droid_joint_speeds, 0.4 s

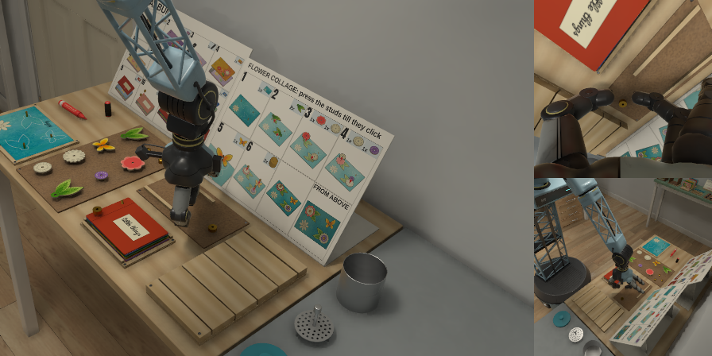R joints 19 65 16 85 -24 30 -22, 811 -101 875, 6 4 -100, 87 50 7, 27, tips 0 -26 158, 30 124 157, 0 24 161, -30 123 159. Torso joints 701. Base. Camera 110 -757 1666, 67 45 -59, 61 -79 10

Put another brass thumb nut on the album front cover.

[0.19, 0.16, 0.21, -0.29, -0.16, 0.24, -0.66, 0.82, 0.000, 0.000, 0.000, 0.000, 0.000, 0.000, 0.000, 0.000, 0.000, 0.000, 0.000, 0.000, 0.000, 0.000, 0.000, 0.000]
